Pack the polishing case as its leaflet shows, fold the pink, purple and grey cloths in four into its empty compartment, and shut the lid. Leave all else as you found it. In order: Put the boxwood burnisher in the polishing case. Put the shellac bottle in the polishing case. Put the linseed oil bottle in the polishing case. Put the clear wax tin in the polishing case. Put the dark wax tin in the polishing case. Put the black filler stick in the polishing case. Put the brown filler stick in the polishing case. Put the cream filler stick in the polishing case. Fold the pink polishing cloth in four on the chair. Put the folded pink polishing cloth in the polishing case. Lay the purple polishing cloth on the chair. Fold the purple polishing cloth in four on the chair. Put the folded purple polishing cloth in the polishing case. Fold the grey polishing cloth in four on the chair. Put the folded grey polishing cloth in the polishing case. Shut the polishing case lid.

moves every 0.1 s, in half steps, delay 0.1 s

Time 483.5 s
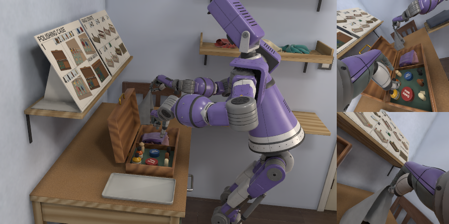C523 R482655689432566531443426534000t516539624i517553625m507545563r490543556e593654705 L497660565492598519537521410024t515481624i515425625m506457574r490460566e561602486

R503486501494504501500 L499502529507492489500
R503482501492504503500 L499502540511486484500
R504478500492506503500 L501504547513484483500
R504476500492506503500 L502504548513484483500
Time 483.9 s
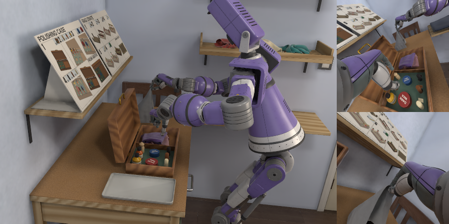C523 R483652689432567530445426539000t516539624i517553625m507545563r490543556e592654705 L497660573500597524546522414024t515481624i515425625m506457574r490460566e555602488

R503478501492506503500e488494500 L502504548512484481500
R503476501492506503500 L500504549512484481500
R506476501491506501500 L500504549513484483500
R506478501491508501500 L502504548513484483500
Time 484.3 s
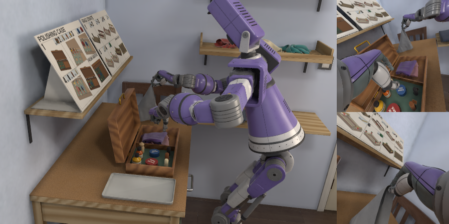C523 R484647689432567529448428546000t516539624i517553625m507545563r490543556e590653705 L498661584511594533559521422024t515481624i515425625m506457574r490460566e547602491

R503476501492508503500 L502504548512484481500
R503476501492506503500 L500506549512484481500
R503476501492506503500 L499506548513484483500
R504476500492506503500 L501506547513482483500
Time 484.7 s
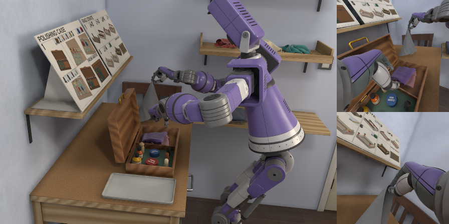C523 R485642689432568528452431554000t516539624i517553625m507545563r490543556e587653703 L499662595519588543571518432024t515481624i515425625m506457574r490460566e538604495

R504476500492506503500 L499506548513482483500
R504476502492506503500 L498506546513482483500
R504476502492506503500 L498508546514482484500
R504478500492506503500 L499508543516480488500
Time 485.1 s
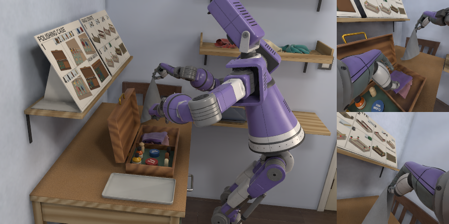C523 R485636689432568526456433560000t516539624i517553625m507545563r490543556e585653702 L499663606524581554581514443024t515481624i515425625m506457574r490460566e531607500

R504476500492508503500e482494497 L499508543517480489500
R503476501491508501500 L499508543517480489500e479534520
R503476501491506501500 L497508544517478489500e480540524
R504476500492506503500 L495508545518478491500t500499500i500501500e484546524
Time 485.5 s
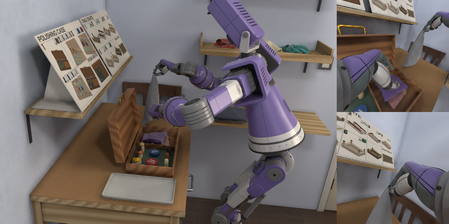C523 R486631689432569525460437566000t516539624i517553625m507545563r490543556e581652701 L499665616522572566590512457024t515481624i515425625m506457574r490460566e526614504

R504478500492506503500 L497508544518480491500
R503476501492506503500 L497510544517478489500
R503478501492506503500 L497510544517478489500
R506476501492506503500 L498510546518480491500
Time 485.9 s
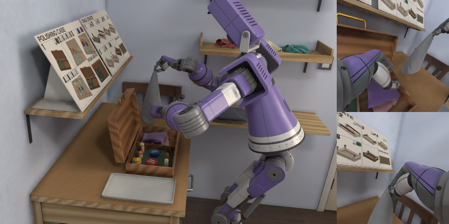C523 R487626689432569524465440572000t516539624i517553625m507545563r490543556e577651699 L498667626516561578596509474023t515480624i515426625m506457574r490460566e524626511

R506476501492506503500 L499510543518480491500
R503476501491508501500 L499510543517480489500
R503476501491508501500 L499510543515480490500e496554543
R503478501492506503500 L498508542515480490500
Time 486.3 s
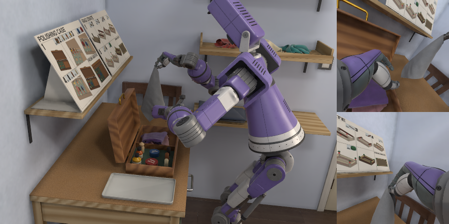C523 R488621689432570523469444577000t516539624i517553625m507545563r490543556e573650697 L498668636508549587599504489023t515480624i515426625m506457574r490460566e524639519

R503484501495504503500 L500506531510486494500
R502490499 L501504521507492496500
R500496500 L501504509503496498500
R500498500
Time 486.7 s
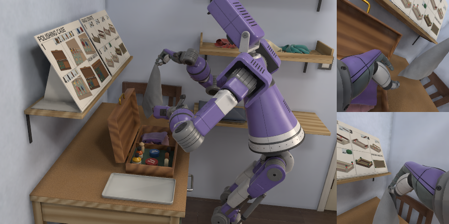C523 R489618689431569523472446580000t516539624i517553625m507545563r490543556e571649696 L497669642502543590600500498023t515480624i515426625m506457574r490460566e524645524

hold
hold
hold
hold
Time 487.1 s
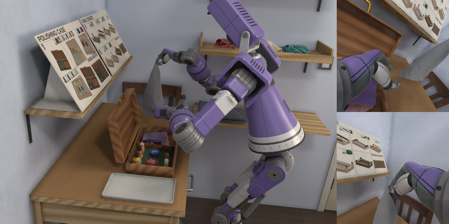C523 R489618689432569523472446580000t516539624i517553625m507545563r490543556e571649696 L497670642501543590600500499023t515480624i515426625m506457574r490460566e524645524

hold
hold
hold
hold
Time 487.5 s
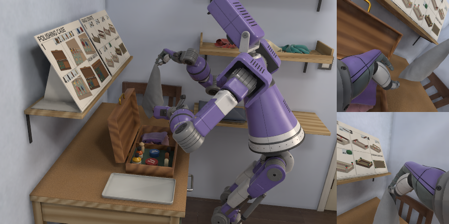C523 R489618689432569523472446580000t516539624i517553625m507545563r490543556e571649696 L497670642501543590600500498023t515480624i515426625m506457574r490460566e524645524

hold
hold
hold
hold
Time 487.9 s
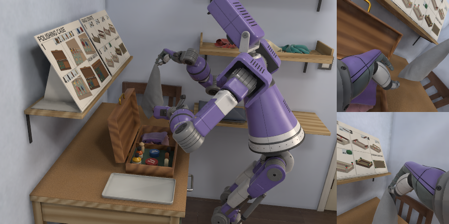C523 R489618689432569523472446580000t516539624i517553625m507545563r490543556e571649696 L497670642501543590600500498023t515480624i515426625m506457574r490460566e524645524

hold
hold
hold
hold
